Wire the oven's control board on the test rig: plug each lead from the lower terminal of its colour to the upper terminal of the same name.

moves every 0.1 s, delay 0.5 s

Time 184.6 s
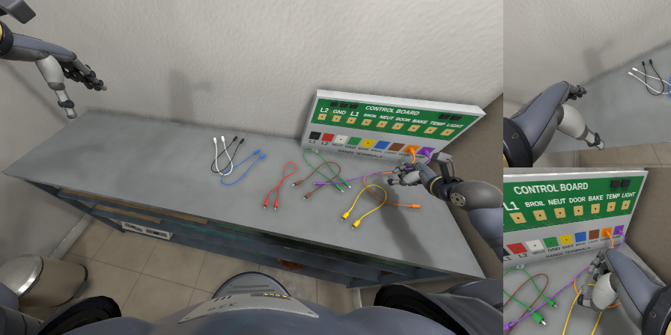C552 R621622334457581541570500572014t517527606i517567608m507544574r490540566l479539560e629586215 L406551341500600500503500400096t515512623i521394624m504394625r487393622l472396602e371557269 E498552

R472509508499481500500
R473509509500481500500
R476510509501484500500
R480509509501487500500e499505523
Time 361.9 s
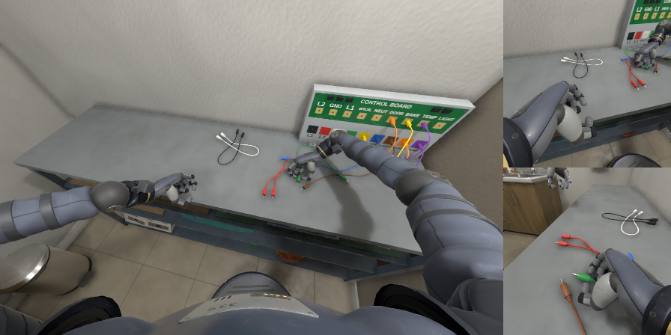C552 R551649348482582446405500531008t517530606i518563608m507543574r490540566l478539560e599584298 L453626318557582492485500401013t517473607i517433607m507456574r490460566l478461560e364558250 E498552

Rt501503498i501496498m500500499r500500499l500500499
Rt501507497i502493496m500500497r500500497l501500497
Rt501509496i502491495
Rm500500497r500500497l501501497
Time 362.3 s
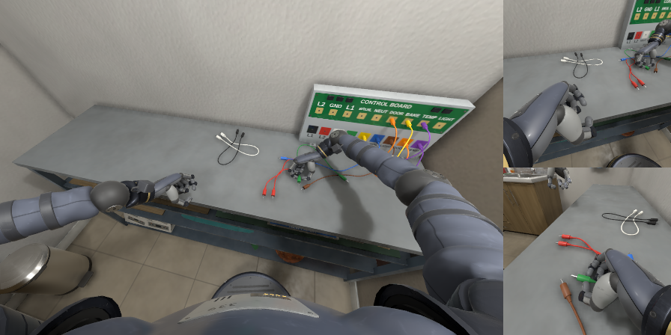C552 R551649349482582446405500531003t517532607i518558608m507543574r490540566l479539560e599584298 L453626318557582492485500401013t517473607i517433607m507456574r490460566l478461560e364558250 E498552

Rm500500497r500500497l501500498
Rt500507497i500492496m500500497l500500498
Rt500505498i500494497m500500497r500500497l500500498
Rt500504498i500495498m500500497l500500498
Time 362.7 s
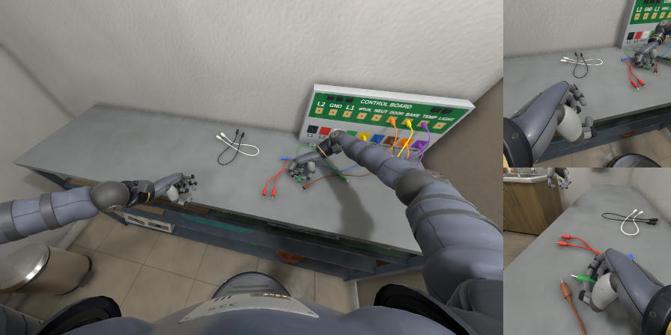C552 R551649348482582446405500531002t518533606i519557608m507543572r490540564l479539558e599584298 L453626318557582492485500401013t517473607i517433607m507456574r490460566l478461560e364558250 E498552

Rm500500497r500501498l500501498
R500499500t500508497i501492496m500501498
R500497500t501512494i503487493
R500494500t501516491i503485490m500501499r500501499l500501499
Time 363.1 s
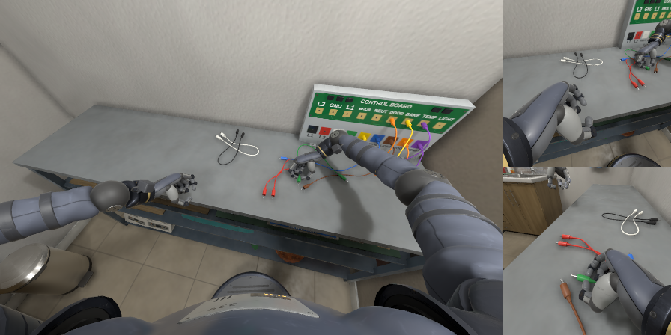C552 R551649348482582445405500531001t518533607i518557608m507543569r490540561l479539555e599584298 L453626318557582492485500401013t517473607i517433607m507456574r490460566l478461560e364558250 E498552

R500491500t501515491m500501499r500501498
R500487500t501516491m500501498l500501499
R500484500i503485490r499501498
R500484500
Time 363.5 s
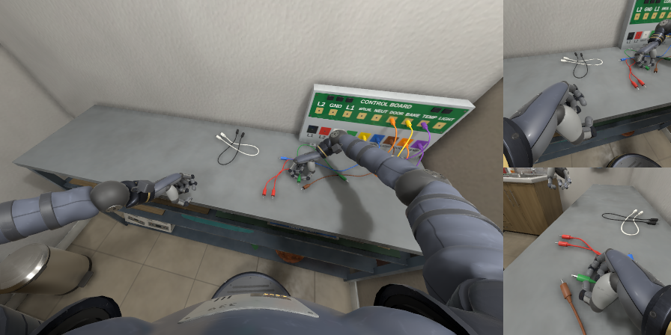C552 R551649348482582445405500531002t518533607i518557609m507544565r490541559l479540553e599584298 L453626318557582492485500401013t517473607i517433607m507456574r490460566l478461560e364558250 E498552

R500486500
R500490500
R500495500
R500498500
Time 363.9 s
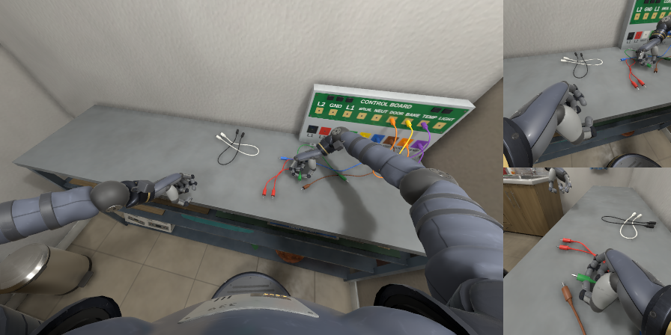C552 R550644348482582446405500531002t518534607i519556609m507545564r490542557l478542552e601583298 L453626318557582491485500401013t517473607i517433607m507456574r490460566l478461560e364558250 E498552

hold
hold
hold
R501493500
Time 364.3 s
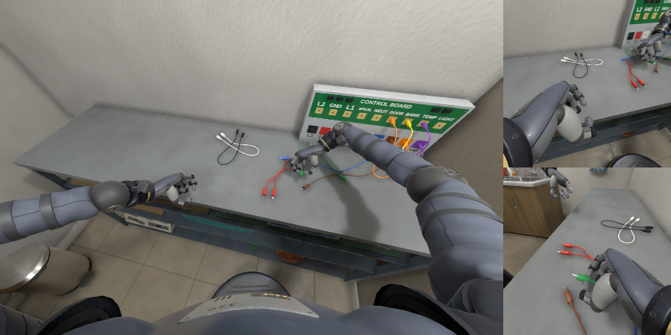C552 R550639348482582446405500531002t518534607i518556609m507545563r489543556l478542551e603581297 L453626318557582492485500401013t517473607i517433607m507456574r490460566l478461560e364558250 E498552

R503486501
R507481502500505500500
R510480502500510500500e520488489
R512481502500515500500
R512484503500517500500
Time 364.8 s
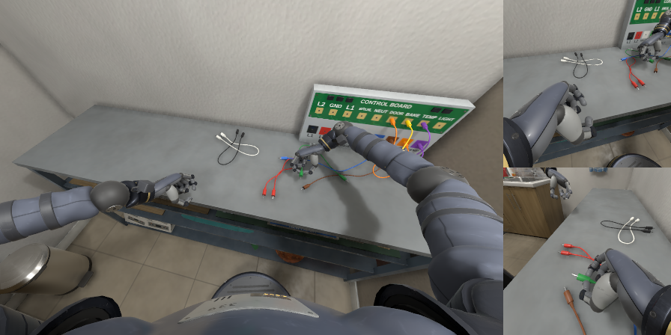C552 R551639349482582445405500531002t518534607i518556609m507545563r489543556l478542551e603581297 L453626318557582492485500401013t517473607i517433607m507456574r490460566l478461560e364558250 E498552

R512488503500518500500
R511489503500519500500
R511490502500519500500
R512490502500519500500
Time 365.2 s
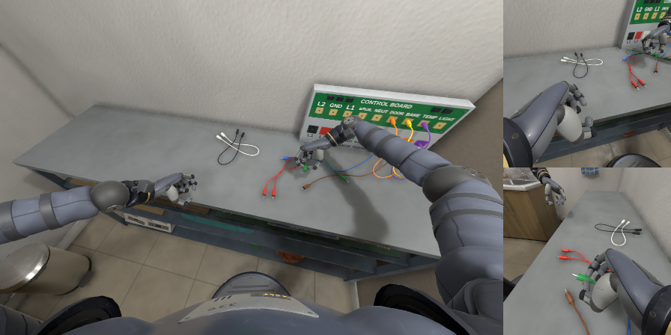C552 R554630349477582448409500541002t518534607i518556609m507545563r489543556l478542551e608577295 L453626318557582491485500401013t517473607i517433607m507456574r490460566l478461560e364558250 E498552

R512490503500519500500
R512491503501518500500
R512492503501518500500
R513492503500519500500e514486481
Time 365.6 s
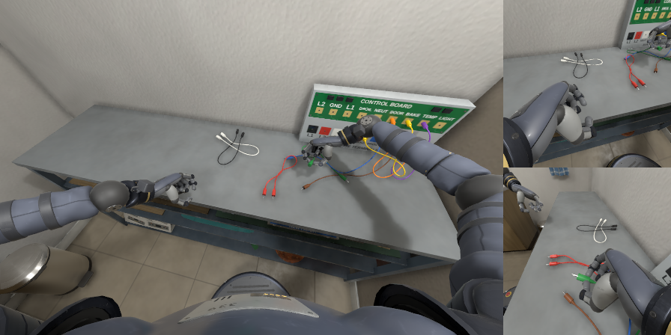C552 R558625351464582456423500564002t518534607i518556609m507545563r489543556l478542551e618573286 L453626318557582491485500401013t517473607i517433607m507456574r490460566l478461560e364558250 E498552

R513492503500519500500
R513492504500519500500
R513494504500518500500
R513494504500518500500
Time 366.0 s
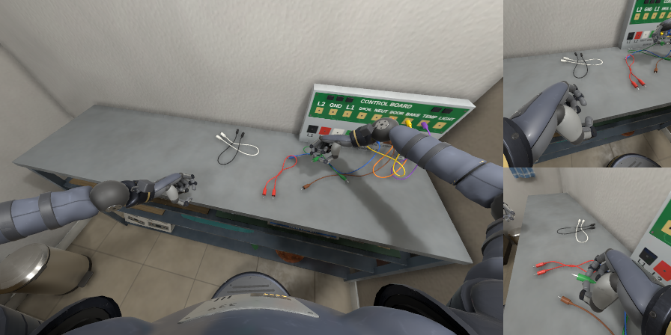C552 R563621353453582468443500582002t517534607i518556609m507545563r489543556l478542551e626570277 L453626318557582492485500401013t517473607i517433607m507456574r490460566l478461560e364558250 E498552

R513494504500519499500
R514494504500519499500
R513495503500518500500
R513496504500518500500
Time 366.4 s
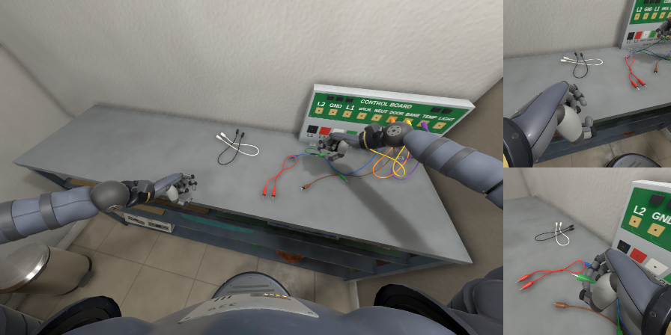C552 R568618355446582482469500595002t517534607i518556609m507545563r489543556l478542551e631565269 L453626318557582492485500401013t517473607i517433607m507456574r490460566l478461560e364558250 E498552

R513496504500519500500
R513497504500519500500
R514497505500519500500
R513498506500519500500
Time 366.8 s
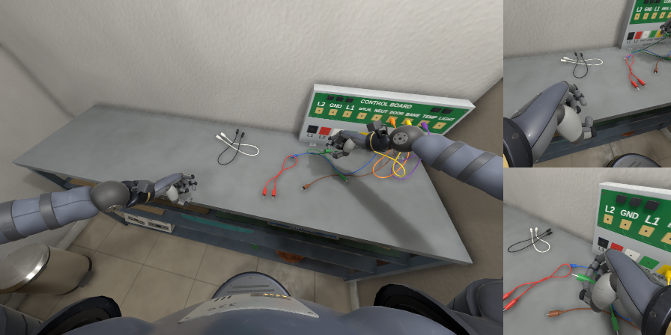C552 R574615357444583498496500600002t517534607i518556609m507545563r489543556l478542551e634561263 L453626318557582491485500401013t517473607i517433607m507456574r490460566l478461560e364558250 E498552

R513499506500519500500
R513499505500519500500
R513499505500519499500
R513500506499519499500
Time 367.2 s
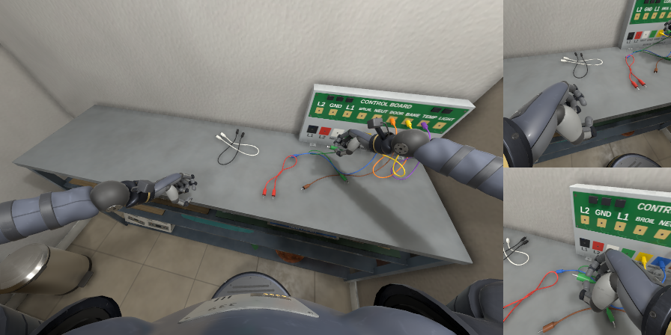C552 R579614360446583513523500597002t517534607i518556609m507545563r489543556l478542551e636559259 L453626318557582491485500401013t517473607i517433607m507456574r490460566l478461560e364558250 E498552

R513501507500519500500
R512501506500519500500e497502509
R512502506500519500500
R512502507500519500500
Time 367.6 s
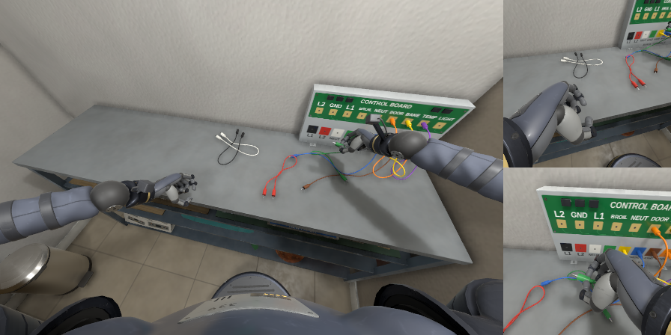C552 R585613362450583526546500589002t517534607i518556609m507545563r489543556l478542551e636559258 L453626318557582492485500401013t517473607i517433607m507456574r490460566l478461560e364558250 E498552

R511503506500519500500
R511504506500519500500
R511505507500519500500
R510505507499519499500
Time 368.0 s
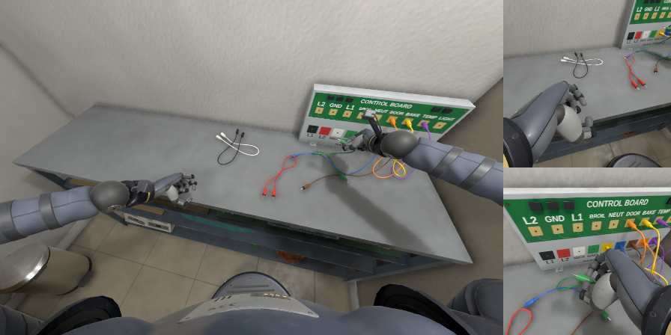C552 R591614365461583539571500570002t517534607i518556609m507545563r489543556l478542551e635560261 L453626318557582492485500401013t517473607i517433607m507456574r490460566l478461560e364558250 E498552

R510505507499518499500
R509506508500518500500
R509507508500519500500
R509507508500519500500e486506521
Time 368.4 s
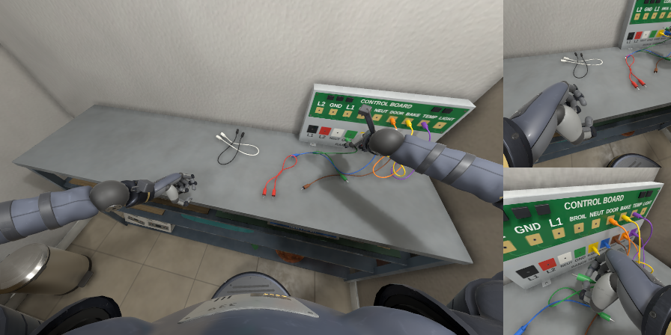C552 R597615369473583549588500548002t518534607i518556609m507545563r489543556l478542551e633563266 L453626318557582492485500401013t517473607i517433607m507456574r490460566l478461560e364558250 E498552

R509507508500519500500
R509507509499519500500
R509510510499518500500
R509512511500517499500
